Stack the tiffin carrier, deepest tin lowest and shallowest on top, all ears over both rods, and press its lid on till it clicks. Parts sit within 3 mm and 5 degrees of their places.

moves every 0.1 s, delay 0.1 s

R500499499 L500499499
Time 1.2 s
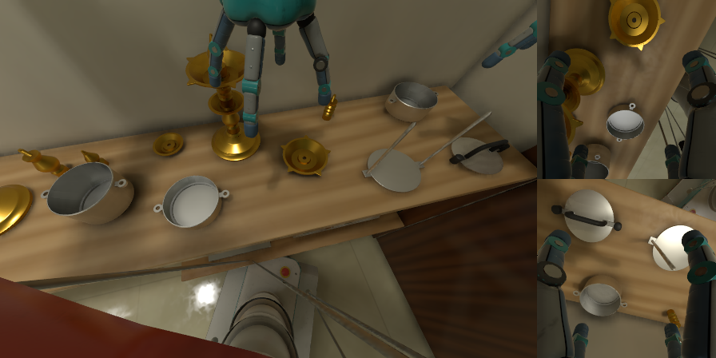C561 R599538315499600501403499525126t500427623i572500623m500572623r428500623e627487248 L499539303500600500597500475126t500573623i573500623m500427623r427500623e428490314 E515561

R494498498 L496497495
R485496496500501500500 L490494489
R472494494500504500500 L481491482
R460493492500507500500 L471488475
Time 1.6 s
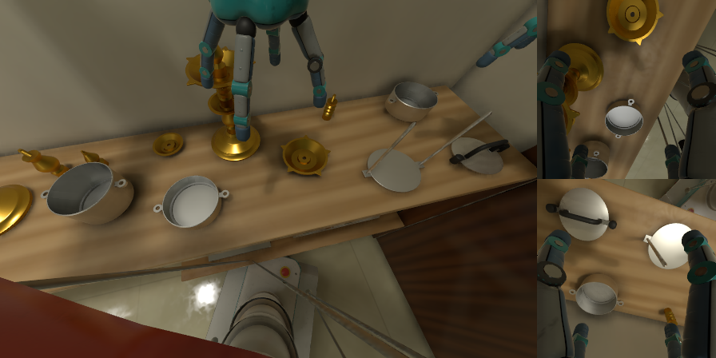C561 R592537314499600501404499527126t500427623i572500623m500572623r428500623e626488249 L495537299500600500597500475126t500573623i573500623m500427623r427500623e424490314 E515561

R452492491500511500500 L461488476
R448491490500515500500 L454490483
R447492490500517500500 L450493493
R447493490500517500500e480499522 L449496504
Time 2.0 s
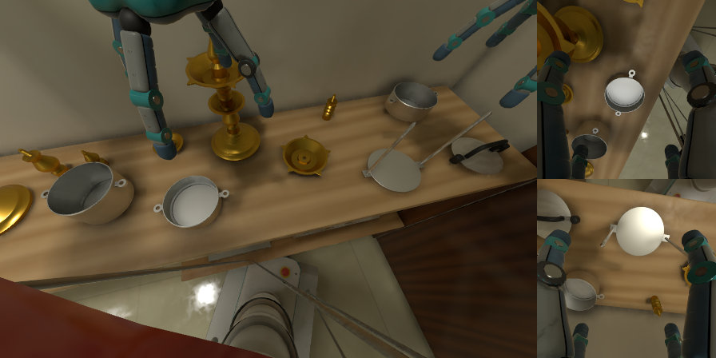C561 R570534310499600501412499547126t500427623i572500623m500572623r428500623e618492256 L476533292501600500597499476126t500573623i573500623m500427623r427500623e407487311 E515561

R447493491500517500500e480489525 L449499510
R447494491500518500500e475491526 L449500513
R447495490500518500500e472493525 L449500512
R447495490500518500500e468494525 L449500510
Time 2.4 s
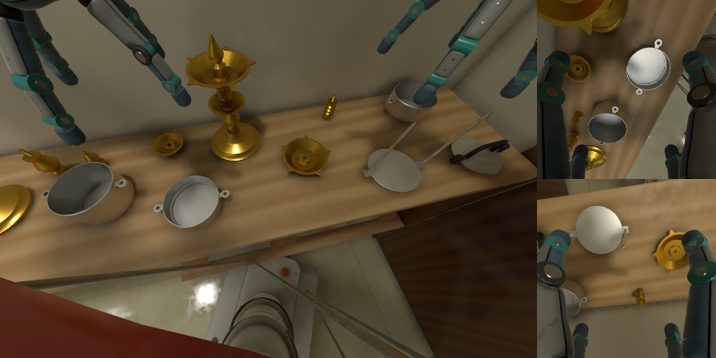C561 R547532305500600501427500568126t500427623i572500623m500572623r428500623e608488267 L453533297500600500597500475126t500573623i573500623m500427623r427500623e381478300 E515561

R447496491500517500500e464500522 L449500508
R447497491500517500500e461497521 L449501505
R447497492500518500500e460493520 L450501502
R447498492500518500500e457496517 L453500500
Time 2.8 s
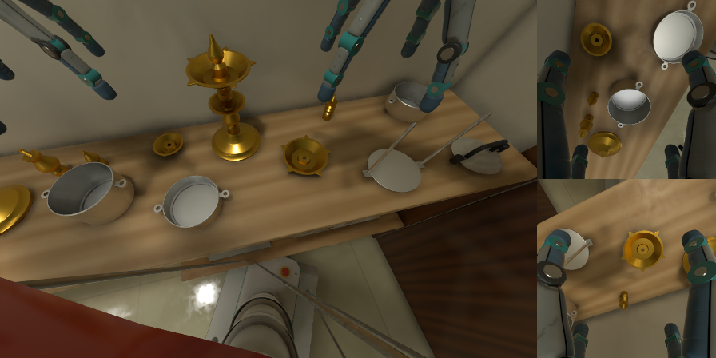C561 R526531302500600500444500583126t500427623i572500623m500572623r428500623e595487274 L433534300500600500597500475126t500573623i573500623m500427623r427500623e366467286 E515561

R449499492500515500500e456502512 L463500499
R452498492501511500500 L474499499
R461499494501507501500 L485499499499500500500
R473499496500504501500
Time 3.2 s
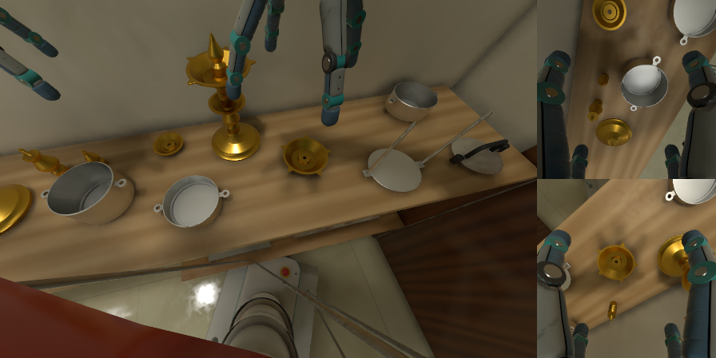C561 R503531298500600500464500593126t500427623i572500623m500572623r428500623e572486281 L418534300500600500597500475126t500573623i573500623m500427623r427500623e358451270 E515561

R485499497
hold
L500499499
R500499500
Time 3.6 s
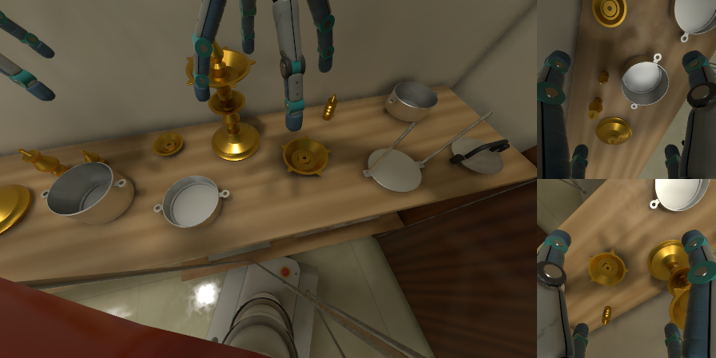C561 R499531298500600500465500594126t500427623i572500623m500572623r428500623e569486281 L418534300500600500597500475126t500573623i573500623m500427623r427500623e358451270 E515561

hold
hold
hold
R500498499
R500497499 L500498499
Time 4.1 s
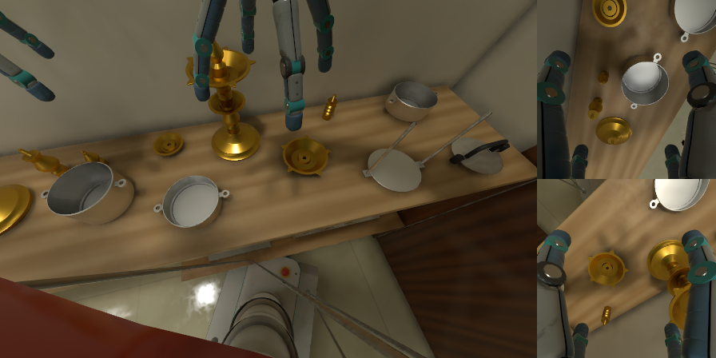C561 R498531298500600500465500594126t500427623i572500623m500572623r428500623e568486281 L418534300500600500597500475126t500573623i573500623m500427623r427500623e358451270 E515561

hold
hold
hold
B496500500
B487500501
